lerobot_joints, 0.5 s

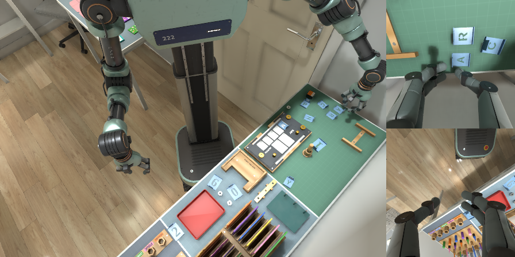R joints -5 11 114 12 -109 -85, 381 -279 203, 0 0 -100, 0 100 0, 41, tips 0 -30 145, 12 28 147, -12 28 147. L joints -25 54 48 81 -48 -19, 155 687 46, 0 0 -100, -88 -47 0, 15, tips 0 17 146, 12 -15 147, -12 -16 147. Torso joints 910. Base. Camera 738 -23 1069, -50 -2 -87, 12 99 -10
{"right_j1.pos": -5.0, "right_j2.pos": 11.2, "right_j3.pos": 114.1, "right_j4.pos": 11.7, "right_j5.pos": -108.7, "right_j6.pos": -85.2, "right_grip.pos": 32, "right_thumb_x.pos": 0.0, "right_thumb_y.pos": -29.5, "right_thumb_z.pos": 145.5, "right_index_x.pos": 11.5, "right_index_y.pos": 28.3, "right_index_z.pos": 146.6, "right_middle_x.pos": -11.5, "right_middle_y.pos": 28.3, "right_middle_z.pos": 146.6, "left_j1.pos": -24.9, "left_j2.pos": 53.9, "left_j3.pos": 47.9, "left_j4.pos": 81.3, "left_j5.pos": -47.7, "left_j6.pos": -19.1, "left_grip.pos": 12, "left_thumb_x.pos": 0.0, "left_thumb_y.pos": 16.5, "left_thumb_z.pos": 145.7, "left_index_x.pos": 11.5, "left_index_y.pos": -15.3, "left_index_z.pos": 146.9, "left_middle_x.pos": -11.5, "left_middle_y.pos": -15.7, "left_middle_z.pos": 147.2, "t1.pos": 910.5, "forward.pos": 0.0, "left.pos": 0.0, "turn_left.pos": 0.0}

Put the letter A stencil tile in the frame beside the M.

{"right_j1.pos": -4.9, "right_j2.pos": 11.2, "right_j3.pos": 114.0, "right_j4.pos": 11.7, "right_j5.pos": -108.7, "right_j6.pos": -85.2, "right_grip.pos": 33, "right_thumb_x.pos": 0.0, "right_thumb_y.pos": -29.5, "right_thumb_z.pos": 145.5, "right_index_x.pos": 11.5, "right_index_y.pos": 28.5, "right_index_z.pos": 147.0, "right_middle_x.pos": -11.5, "right_middle_y.pos": 28.5, "right_middle_z.pos": 147.0, "left_j1.pos": -22.2, "left_j2.pos": 51.1, "left_j3.pos": 46.4, "left_j4.pos": 77.7, "left_j5.pos": -47.5, "left_j6.pos": -15.9, "left_grip.pos": 12, "left_thumb_x.pos": 0.0, "left_thumb_y.pos": 16.6, "left_thumb_z.pos": 145.7, "left_index_x.pos": 11.5, "left_index_y.pos": -16.0, "left_index_z.pos": 146.9, "left_middle_x.pos": -11.5, "left_middle_y.pos": -16.5, "left_middle_z.pos": 147.1, "t1.pos": 910.5, "forward.pos": 0.1, "left.pos": 0.0, "turn_left.pos": 0.0}
